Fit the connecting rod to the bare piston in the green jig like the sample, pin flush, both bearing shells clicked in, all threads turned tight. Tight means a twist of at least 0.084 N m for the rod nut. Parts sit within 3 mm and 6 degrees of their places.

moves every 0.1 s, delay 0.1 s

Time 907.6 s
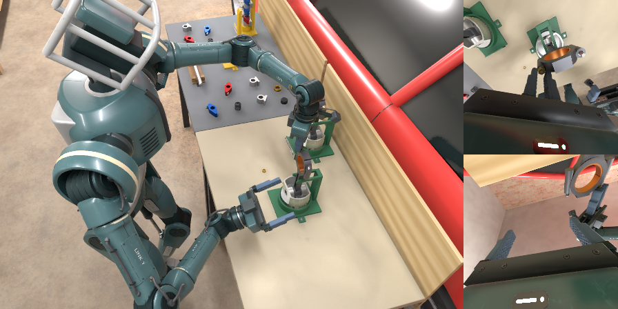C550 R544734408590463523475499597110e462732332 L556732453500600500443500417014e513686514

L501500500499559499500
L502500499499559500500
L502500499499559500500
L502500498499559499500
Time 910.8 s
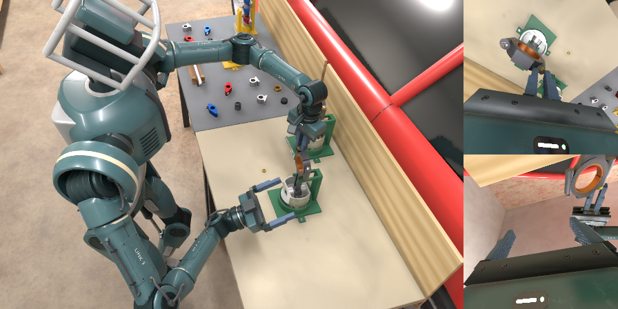C550 R544734408590463523475499597110e462732332 L558733453499600500438500578012e513684513

L499499501501450500505
L498499500500442500500
L498499499500441500500
L499499499500441501500
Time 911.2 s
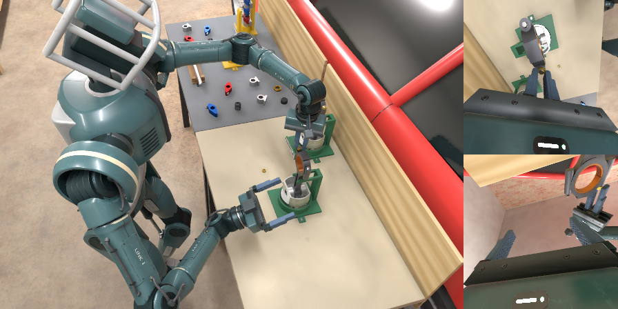C550 R544734408590463523475499597110e462732332 L557733453500600500400500508017e513685514

L499500500500441501500
L498501500501441501500
L498501499501442501500
L499500498500442500500
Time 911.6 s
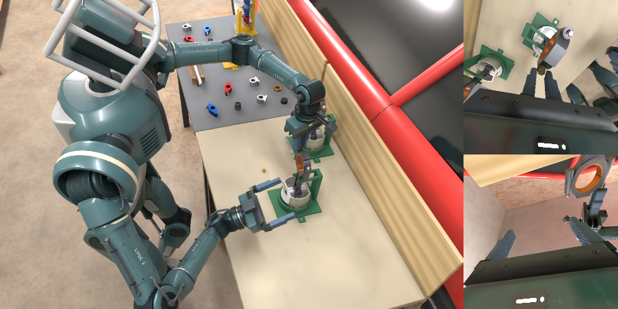C550 R544734408590463523475499597110e462732332 L556733453500600500431500427017e513686514

L499500498500449500493
L500500500500490500500
L501500500500535500494
L501500500500555500500
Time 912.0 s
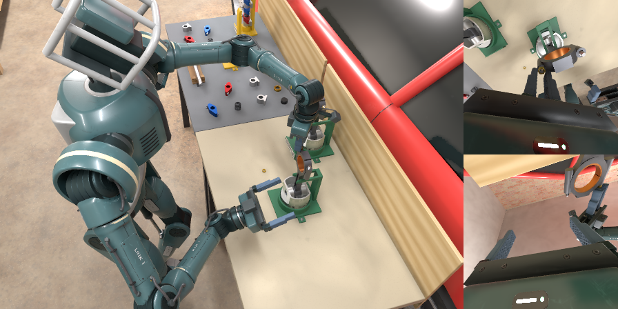C550 R544734408590463523475499597110e462732332 L556733453500600500444500417013e513686514

L502500500499559499500
L502500500499559499500
L502500499499559499495
L502500499499559499504
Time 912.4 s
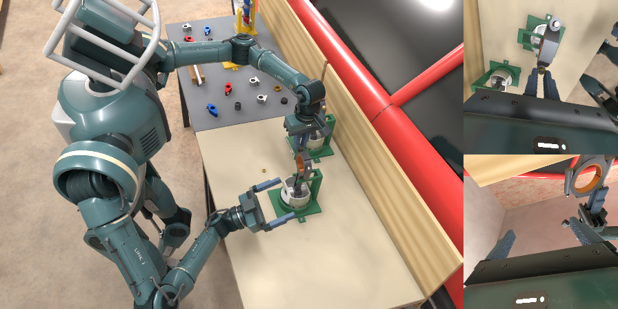C550 R544734408590463523475499597110e462732332 L557733454500600500400500492012e513685514

L502500498499559499500
L502500498499559499500
L501500498499551500510
L500500499500512500505
